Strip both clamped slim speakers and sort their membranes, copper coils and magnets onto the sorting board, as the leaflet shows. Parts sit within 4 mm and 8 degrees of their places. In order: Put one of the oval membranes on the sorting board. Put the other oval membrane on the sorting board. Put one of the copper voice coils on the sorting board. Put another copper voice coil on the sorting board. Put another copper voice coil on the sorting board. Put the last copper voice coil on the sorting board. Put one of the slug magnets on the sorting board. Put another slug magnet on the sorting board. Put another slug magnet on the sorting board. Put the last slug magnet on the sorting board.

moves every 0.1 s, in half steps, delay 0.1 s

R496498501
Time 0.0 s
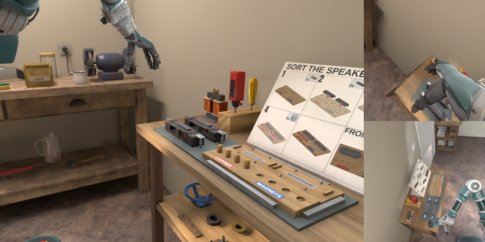C516 R463523514500600500572500570096t515488623i521606624m504606625r487607622l472604602e444437423

B500498499
B501493496
R499500498 B502486492
B503479489
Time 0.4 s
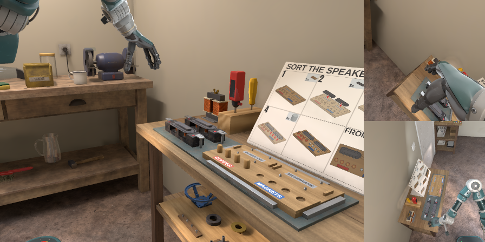C516 R464523513500600500572500569096t515488623i521606624m504606625r487607622l472604602e445437422

B504472486
B505466482
B505461479
B505457477
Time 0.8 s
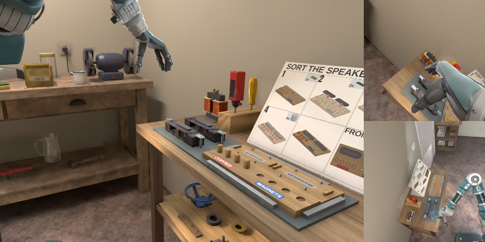C516 R479523496500600500576500565096t515488623i521606624m504606625r487607622l472604602e454438405

B505454476
B506452475
B506450474
B506450473
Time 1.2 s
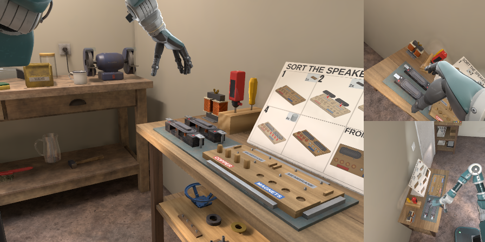C516 R494523475500600500580500560096t515488623i521606624m504606625r487607622l472604602e462437389

B505451474
B505453475
R494498502 B505455477
B505459478
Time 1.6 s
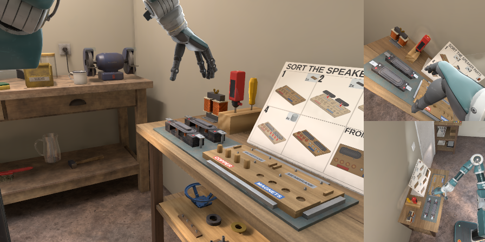C516 R511523446500600500585500553096t515488623i521606624m504606625r487607622l472604602e474437361

B505464481
B505470483
B504475487
B502482490
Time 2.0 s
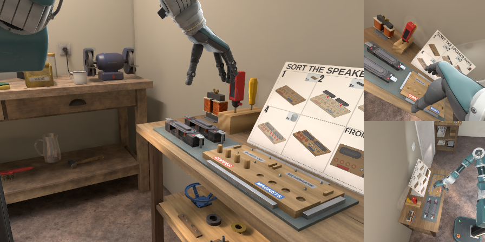C516 R520523430500600500587500549096t515488623i521606624m504606625r487607622l472604602e478437348

B501489494
hold
hold
hold
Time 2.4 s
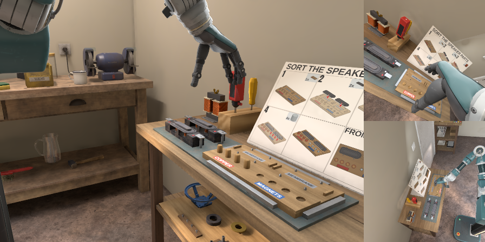C516 R522523425500600500588500547096t515488623i521606624m504606625r487607622l472604602e480437342

hold
hold
hold
hold
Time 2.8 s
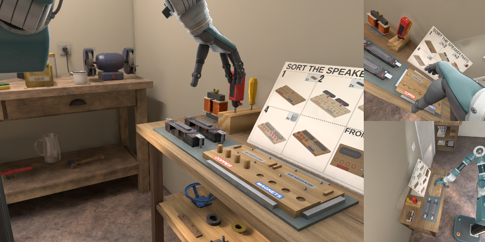C516 R522523425500600500588500547096t515488623i521606624m504606625r487607622l472604602e479437342

hold
hold
Ri499500500m500493500r500499500
Ri497500500m500467494r500480501l501492504
Ri495500500m501445473r501448487l503463506
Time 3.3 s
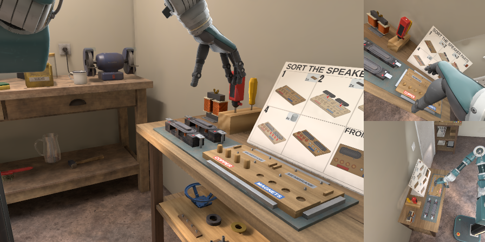C516 R523523425500600500588500547096t515488623i520606624m504593625r487600622l472602603e479437342

Rm502451457r502438457l507439486
Ri497500500m502474462r502461448l506448460
Rm501493480r502488463l504476456
Rm500498493r501499488l500497472
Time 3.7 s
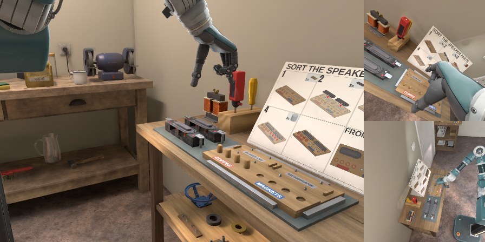C516 R523523425500600500588500547072t515488623i516605624m506544581r490540575l479538578e479437342

Rm500500495r500500498l500500492
Rm500500496r500500498l501500498
R499498498r500501497l500500498
R503498490499504498500r500500498l500500498
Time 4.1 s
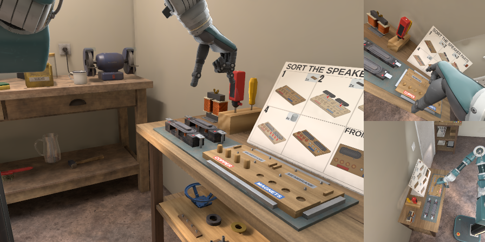C516 R523523425500600500588500547072t515488623i515605624m506544575r490540568l479538562e479437342

R509498482501508497500r500500499l500500499
R515498471501510497500r500500499
R520498461501512497500e484530461
R521500452501516496500e482540453
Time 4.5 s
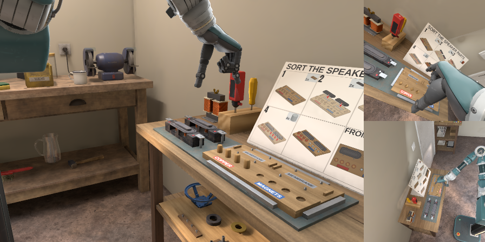C516 R526523420502600501591498542072t515488623i515605624m506544575r490540566l479538560e478439339

R521506446502518495500e481548452
R522510443503520497500e478554448
R520516442502520499500e478566450
R516524443502522499500e479578452
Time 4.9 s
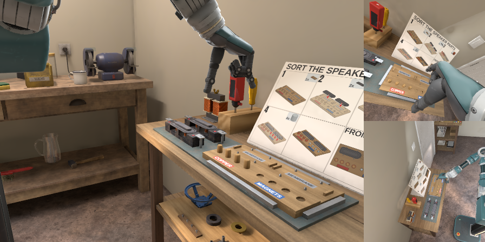C516 R531525408504600503596495529072t515488623i515605624m506544575r490540566l479538560e474449328

R512532451503522501500e480586456
R506542462504520505500e486598467
R500550475505516507500e486606473
R495556491505514507500
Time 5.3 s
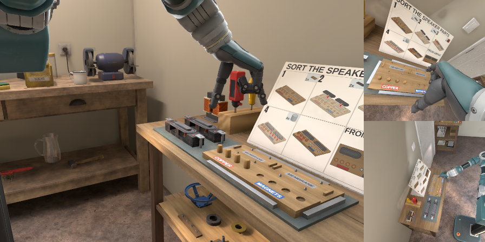C516 R533533397502600505599498514072t515488623i515605624m506544575r490540566l479538560e470468319

R489560512505510507500
R485562531503506509500e508610516
R483558553504502511500e522578533
R479550573503498509500e527586546
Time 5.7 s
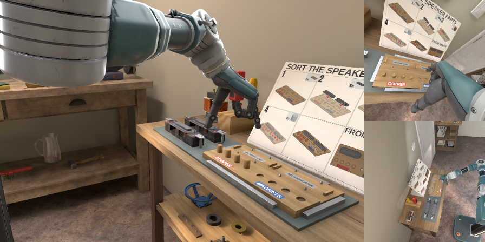C516 R531546401495599509600504508072t515488623i515605624m506544575r490540566l479538560e469495320

R472546590503494508500e529598560
R469532600502490506500e533586571
R466520609501486504500e535576581
R464510614501482502500e537564589
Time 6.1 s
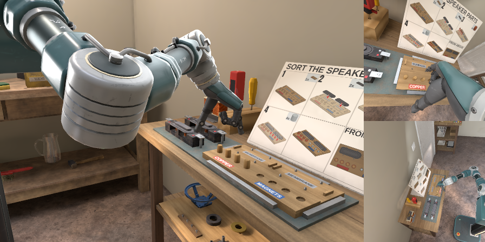C516 R525555421488599510599510514072t515488623i515605624m506544575r490540566l479538560e476515333

R460498616497480499500e539550592
R459488612497480497500e538538595
R459480606498480494500e533526594
R456476598497480492500e530518591
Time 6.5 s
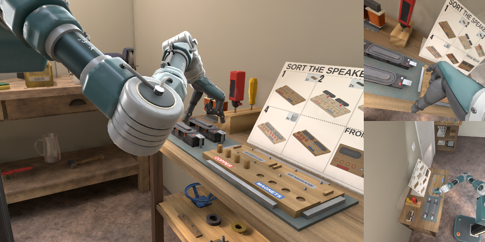C516 R517555446488599507596510528072t515488623i515605624m506544575r490540566l479538560e485527354

R457474589497482491500e528508586
R460472580497484491500e523502579
R464472568497484491500e518498570
R466474554497486491500e514494559
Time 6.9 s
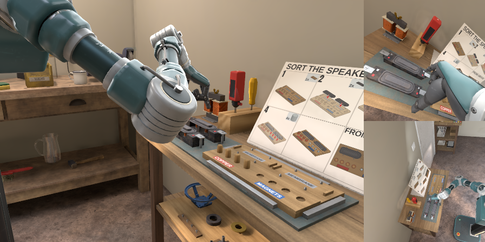C516 R509549465494600503591504540072t515488623i515605624m506544575r490540566l479538560e491529373

R470478542497490492500
R478482533498492494500
R485488522499494496500
hold
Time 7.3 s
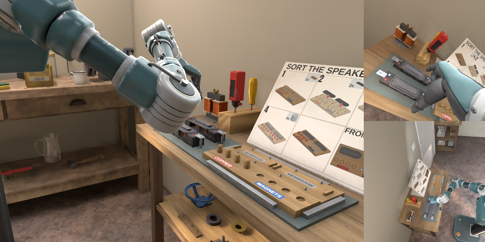C516 R504545473499600500588501547072t515488623i515605624m506544575r490540566l479538560e494528384

R494498502
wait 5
R496498501
hold
hold
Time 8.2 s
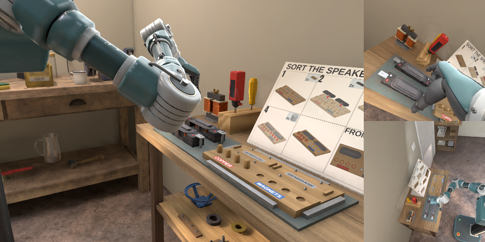C516 R504545474499600500588500548072t515488623i515605624m506544575r490540566l479538560e494528386

R496498501
hold
R496500501t500502501i500494502
R497510503t500507501i500489501
R497522503t500512501i500486500
R497528503499500498500t500514501i500489496
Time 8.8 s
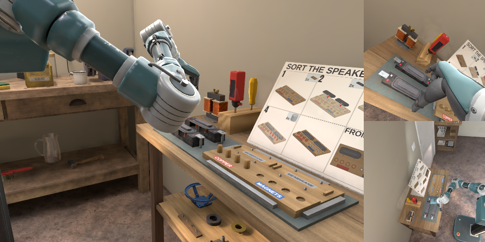C516 R504546474499600500588500548063t515491624i515595626m506544575r490540566l479538560e494529386

R497532503i500489488
R497534503i501488484
R497534503t500500497i501490487
R498534505t500505493i501491494
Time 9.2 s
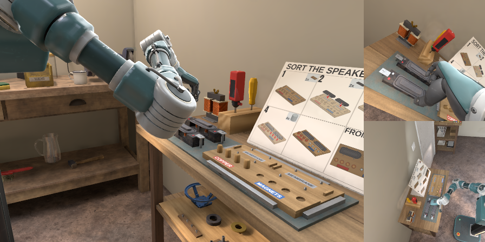C516 R503553475500600500588500548042t515504625i516578611m506544575r490540566l479538560e492531385

R496534506t501510485i501492499
R495534504t501511484i501495500e494506494
R497532503t500509489
R497534503t500509495i500499500
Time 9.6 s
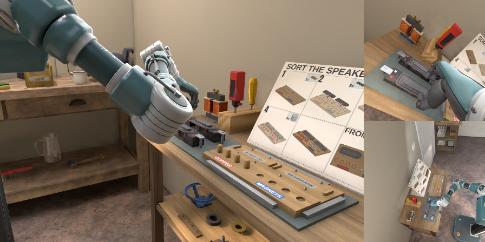C516 R503561475500600500588500548026t516516609i517570608m506544574r490540566l479538560e490534383

R497534503t500503499i500498499
R497530503t500504499i501493498m500500498r500500498l500501498
R496526501t500501500i499500500m501500500r499500500l500501500
R498516501i500501500m500500501r500500501
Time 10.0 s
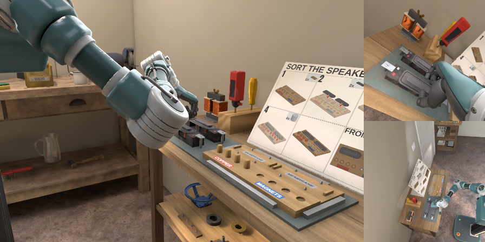C516 R503568476500600500588500548017t516522606i518566607m506544573r490540565l479539559e488536382

Rt501502500i500503501m500500501r500500501
hold
hold
R496504499
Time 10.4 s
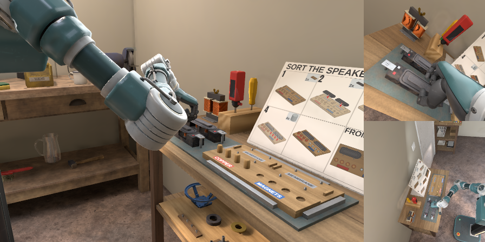C516 R503569476500600500588500548016t517525606i517568608m506544574r490540566l478539560e487537382

R496510499
R497512499
R498512501t500503500i500497500
R498510501t500505500i500495500
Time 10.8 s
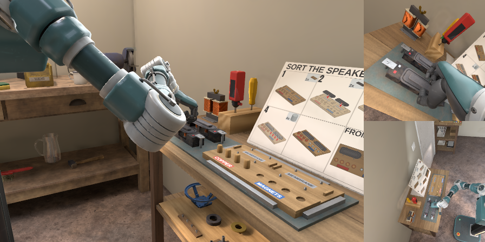C516 R503571476500600500588500548016t517525606i518568608m506544574r490540566l478539560e486537381

R498506501i500495500
R498504501i500495500
Rt500502500i500495500
Rt500502500i500497500
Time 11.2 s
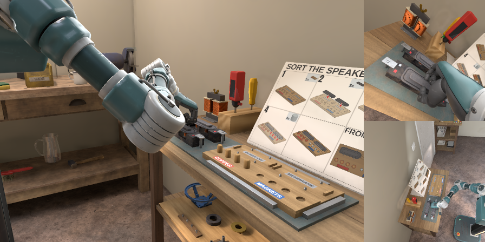C516 R503573476500600500588500548008t517530606i518563608m506543574r490540566l478539560e486538381

Rt501502499i501496498m500500499r500500499l500500499
R496498501t501507496i502491495m500500497r500500497l500500497
R496496501t501512494i502487492m500500497l501500497
R496494501t501511495m500500497r500500497
Rt501513494i503485492m500500497r500500497l501501498
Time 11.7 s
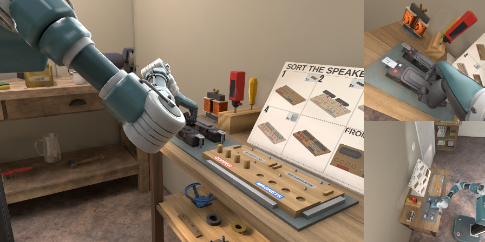C516 R503573476500600500588500548007t517531606i518562608m506543571r490540563l479539557e486538381

R496492501m500500497l501500498
Rm500500497r500500497l500500498
R498498501m500500497l500500498
Rm500500497r500501497l500500498
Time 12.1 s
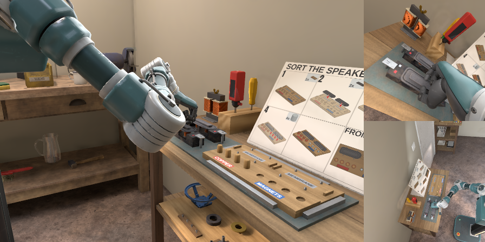C516 R503572476500600500588500548007t518531607i518561608m506544567r490540560l479540555e486537381

hold
Rm500501497r500501498l500501498
R497496499
R499484498
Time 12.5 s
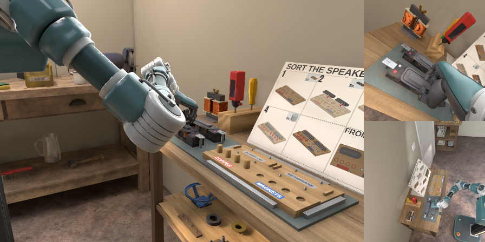C516 R503572476500600500588500548007t518531607i518561608m506544564r490541558l478541552e486537381

R504472494r499501499l500501499
R523468475e517476477
R545470454
R564478440r500501499
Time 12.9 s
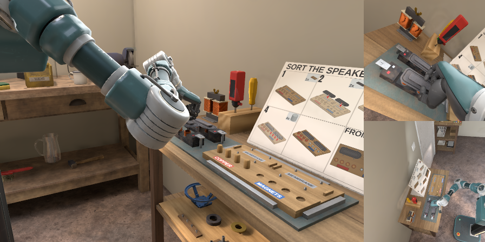C516 R507566472501600500588500548007t518531607i518561608m506545563r490542556l478542551e488535379

R567488432
R570494429
R571496431
R573498430e499460437
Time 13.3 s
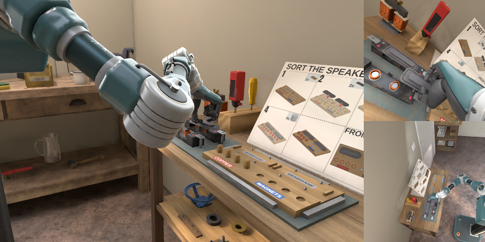C516 R522564457500600500588500548007t518531607i518561608m506545563r490543556l478542551e489528365

R573498430e498458441
R573500430
R571504431
R568510434
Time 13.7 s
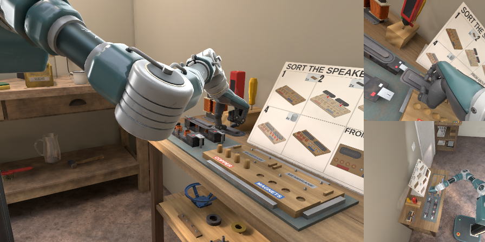C516 R539564441500600500588500548007t518531607i518561608m506545563r490543556l478542551e489520352

R560518441
R545526454
R532532470
R516532484
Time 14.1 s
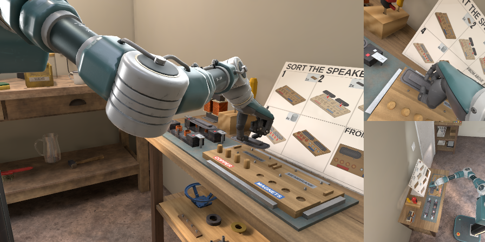C516 R551569429500600500588500548007t518531607i518561608m506545563r490543556l478542551e487516346

R504526494
R497514499
R496504501
hold
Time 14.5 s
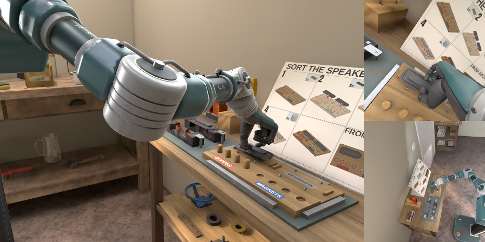C516 R552574428500600500588500548007t518531607i518561608m506545563r490543556l478542551e486518346

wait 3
R497502499499502498500
R499504498499506498500
R497506499
R498506501
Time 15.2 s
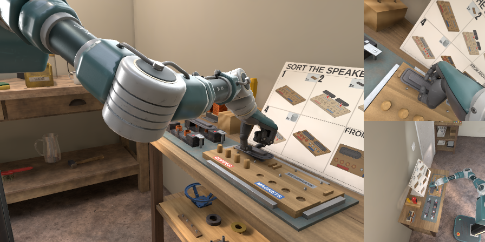C516 R553574427501600500589499546007t518531607i518561608m506545563r490543556l478542551e486518346

R498508501
R498508501
R496508501
R496508501
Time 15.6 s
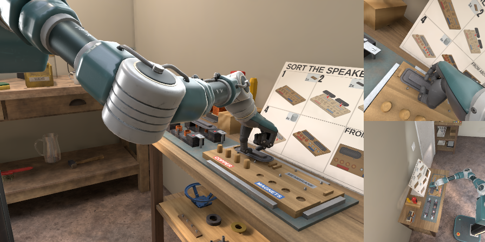C516 R553576427501600500589499545007t518531607i518561608m506545563r490543556l478542551e485519346

R498506501
R498504501
hold
hold
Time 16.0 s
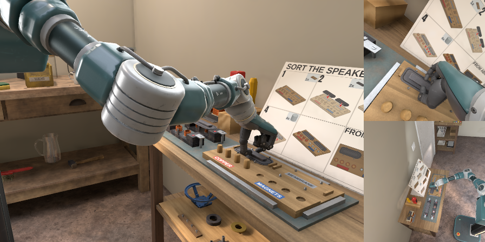C516 R553577427501600500589499545007t518531607i518561608m506545563r490543556l478542551e485520347

Rt500507497i501492497
Rt500500501i500499500
Rt500499500i500501500
Rt500498500i500502499
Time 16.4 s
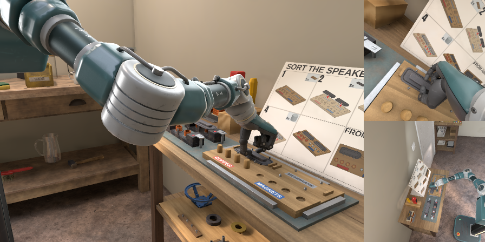C516 R553577427501600500589499545007t518531607i518561609m506545563r490543556l478542551e485520347

Rt500497500i500503500
Rt500496500i500503500
R496494501500500500500t499494500i499506500m500499504r500500503l501498502
R496480501t499497500m500500506r500499504l501498503
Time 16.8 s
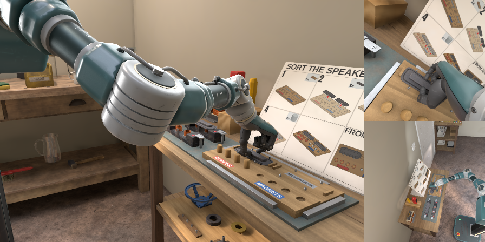C516 R553578427501600500589499545012t518528607i518565608m506545563r490543556l478542551e485520347

R497466503t500499500m500500506r500498507l500498505
R489452517m500500506l500499504
R478444535m500499505r500500503e515488512
R466454559498498501500r500500502l501500502e519500529
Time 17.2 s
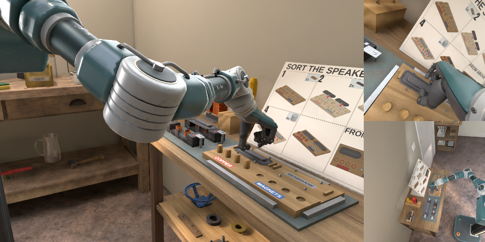C516 R552571429501600500589499545017t517525607i517569608m506544570r490541563l478539556e486518346

R456470579m500500502r500500502e520514546
R449482590500498500500l501500502
R447490591r500500502l500500502
R449496590
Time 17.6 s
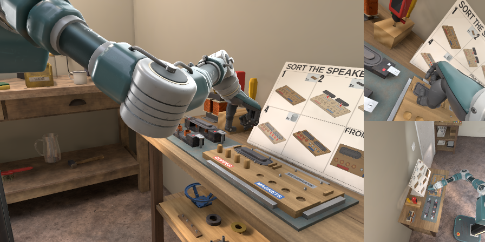C516 R544564444501600500589500546017t517525607i517569608m506543574r490541565l479539558e490520356

R449500590
R448500593
R450500592500498500500
R452504587e503514575
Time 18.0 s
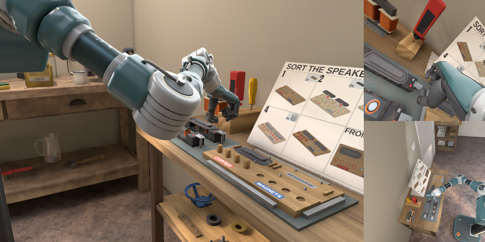C516 R533564464500600500589500546017t517525607i517569608m506544574r490541566l478539560e493527372

R456504579e501510570
R461508565
R469514551
R482518532
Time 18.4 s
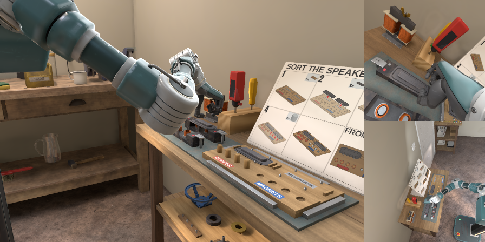C516 R524566481500600499588500547017t517525607i517569608m506544574r490541566l478539560e493530388

R490520514
R495512504
hold
hold
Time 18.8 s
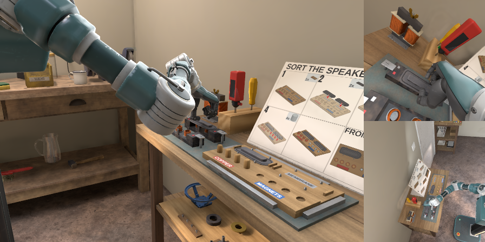C516 R522569486500600499588500547017t517525607i517569608m506544574r490541566l478539560e491532391

R498506501
R498512501
R498514501
R498512501t500503500i500497500
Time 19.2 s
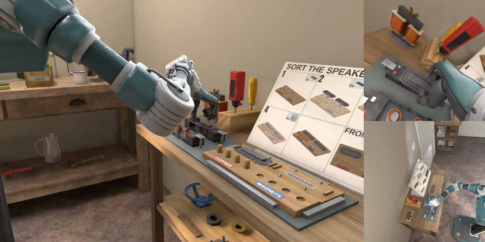C516 R522571486500600500588500547017t517525607i517569608m506544574r490541566l478539560e491533391

R497508499t500505500i501494500
R496506501
Ri501494500
R498500501i500494500
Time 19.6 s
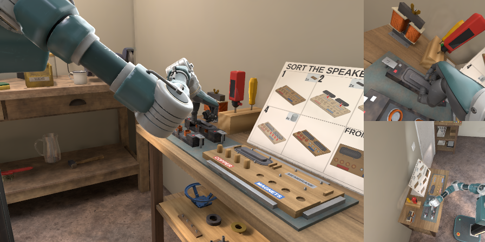C516 R522573486500600499588500547010t517529607i518564608m506544574r490541566l478539560e490533391

Rt500502500i500497500
Rt500500499i500497498
Rt501506496i502493495m500500498r500500497l501500498
R496496499t501511495i502488493m500500497
R496494499t501512495i503487493m500500497r500500497l501500497
Rt501513494i503485492m500500497r500500497l501500497
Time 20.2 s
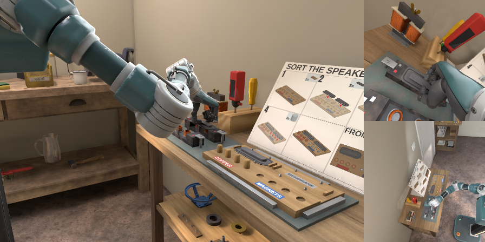C516 R522573486500600499588500547007t518530606i518561608m507544572r490541564l479539558e490533391

R498496501m500500497r500500497
Rm500500497r500500497l500500498
Rm500500497r500500497l500500498
R496498501
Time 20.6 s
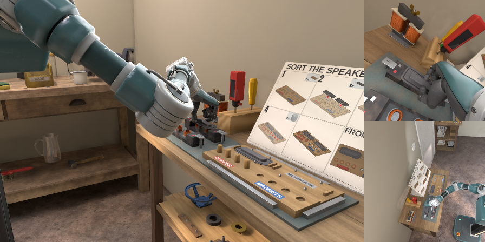C516 R522572485500600500588500547007t518531607i518561608m507544569r490540561l479539555e490533391

Rm500500497r500501497l500501498
hold
R498496501m500500497
R499484498m500501498r500501499l500501499
